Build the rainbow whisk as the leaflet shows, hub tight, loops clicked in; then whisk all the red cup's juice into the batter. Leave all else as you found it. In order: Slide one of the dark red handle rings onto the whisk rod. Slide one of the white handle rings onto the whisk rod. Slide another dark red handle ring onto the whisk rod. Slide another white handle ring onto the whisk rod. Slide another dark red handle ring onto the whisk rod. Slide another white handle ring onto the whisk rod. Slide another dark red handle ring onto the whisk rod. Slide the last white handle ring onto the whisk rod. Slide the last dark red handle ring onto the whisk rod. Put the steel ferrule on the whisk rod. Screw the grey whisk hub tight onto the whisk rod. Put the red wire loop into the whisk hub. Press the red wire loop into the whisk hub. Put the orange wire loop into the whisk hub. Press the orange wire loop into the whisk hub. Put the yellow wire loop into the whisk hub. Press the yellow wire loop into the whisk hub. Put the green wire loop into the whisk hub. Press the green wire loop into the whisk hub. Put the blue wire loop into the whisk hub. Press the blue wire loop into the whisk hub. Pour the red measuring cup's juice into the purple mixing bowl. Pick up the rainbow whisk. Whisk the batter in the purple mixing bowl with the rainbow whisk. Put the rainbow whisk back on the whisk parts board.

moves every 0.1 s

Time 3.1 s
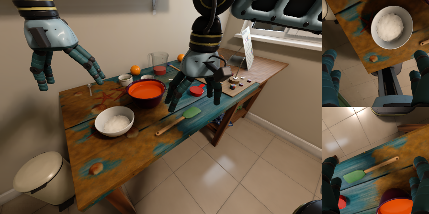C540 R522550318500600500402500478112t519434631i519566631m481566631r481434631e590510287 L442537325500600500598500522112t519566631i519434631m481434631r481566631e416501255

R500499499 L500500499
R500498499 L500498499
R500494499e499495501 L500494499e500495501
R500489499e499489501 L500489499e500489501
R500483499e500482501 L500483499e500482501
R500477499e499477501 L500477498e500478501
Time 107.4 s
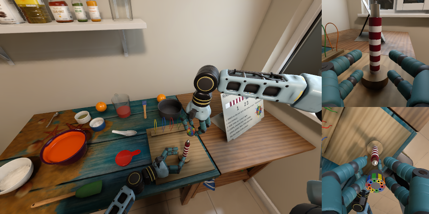C540 R535597333500600499574499433024t519480631i519520631m481522631r481479631e601538296 L523639324586501552552500414039t519528631i519472631m481472631r481528631e440623228

Rm500494499 L522506513
L520503512
Rr500505499 L515504508
L509505504
Rm500494498 L503505501
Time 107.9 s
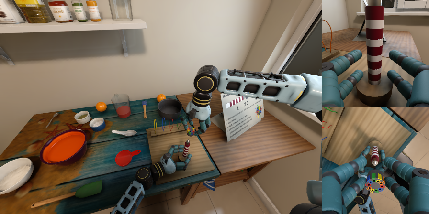C540 R535597333500600499574499433024t519480631i519520631m481521632r481478631e601538296 L530641328586502552552500414039t519528631i519472631m481472631r481528631e448622234

Rr500506499
Rm500494498
Rm500494498
Rr500507498
hold
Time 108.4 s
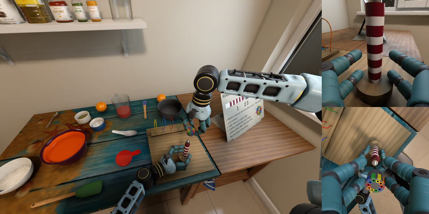C540 R535597333500600499574499433024t519480631i519520631m481521631r481478631e601538296 L530642328586502552552500414039t519528631i519472631m481472631r481528631e449622234

hold
Rr500508498
R498499499 L498499499
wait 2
Rm500493498
Rr500508498
hold
Lt500495500i500506500m500506500r500494500
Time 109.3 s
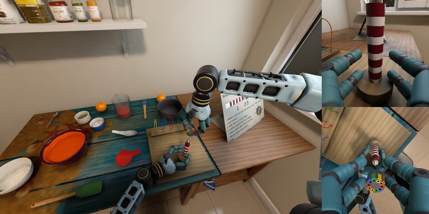C540 R534597333500600499574499433024t519480631i519520631m481521631r481479631e601538297 L530642328586502552552500414039t519528631i519472631m481472631r481528631e448622234

hold
Lt500495500i500506500m500506500
Rm500492498 Lt500495500i500506500m500506500r500494500
Lt500495500i500506500m500506500r500494500
Rr500509498 Lt500495500i500506500m500506500r500494500
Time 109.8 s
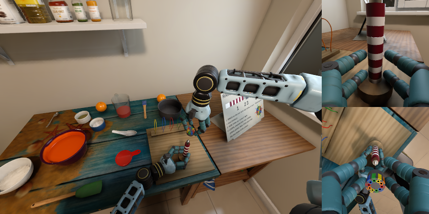C540 R534597333500600499574499433024t519480631i519520631m481521631r481479631e601538297 L530642328586502552552500414023t519520631i519481631m481481631r481520631e448622234

Lt500495500i500506500m500506500r500494500
Lt500499500i500501500m500502500r500499500
Lt500483492i500526487m500526487r500474487
Lt500468480i500545465m500546465r500454465
Rm500491498 Lt500460470i500552445m500552445r500448445
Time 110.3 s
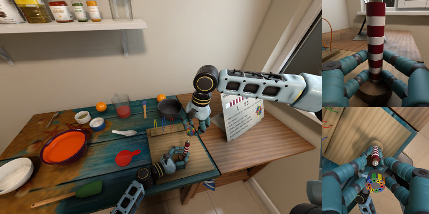C540 R534597333500600499574499433024t519480631i519520631m481521631r481479631e601538297 L530641328586502552552500414015t519515630i519484631m481484631r481516631e448622234

Rr500509497 Lt500462471
Lt500463473r500449447
Li500552445
L499501499
L499502499
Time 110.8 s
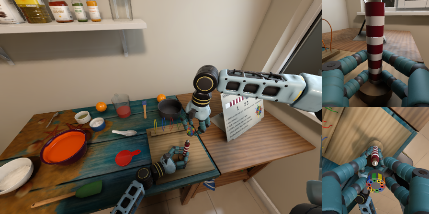C540 R534597333500600499574499433024t519480631i519520631m481522631r481479631e601538297 L530641329586502552552500414014t519514629i519484631m481485631r481515630e449622234

Rm500490497
hold
L499502499
hold
Rm500490497
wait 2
R499507499m500489497
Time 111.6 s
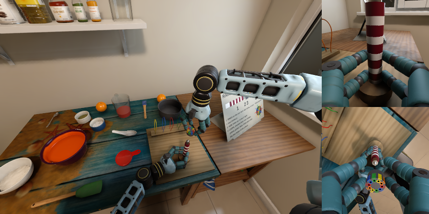C540 R534597333500600499574499433024t519480631i519520631m481521631r481479631e601538297 L530641329586502552552500414014t519514629i519484631m481485631r481515630e449622234

R499514499
R499520499r500509497
R499521500
R499520500
R499518499 Lt500464474i500552444
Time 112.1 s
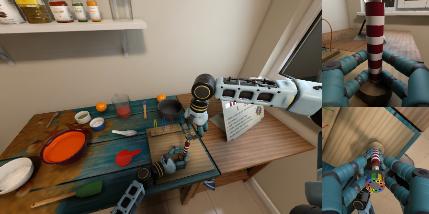C540 R534605333500600499574499433024t519480631i519520631m481521631r481479631e601541298 L530641329586502552552500414014t519514629i519484631m481485631r481515630e449622234

R499514499
R500510499
R500506499m500490496
hold
Rr500510496
